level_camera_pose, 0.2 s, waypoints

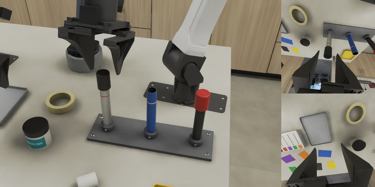R -320 395 540, 1 100 0, 98 -1 -22, 75. L -69 341 510, -12 92 -36, 95 0 -31, 52. Camera 499, 0 62 78, 100 0 0
R420599385501600500598499478075 L483585378488592464595500469052

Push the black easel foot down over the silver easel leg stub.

L483585377492596474595500470052
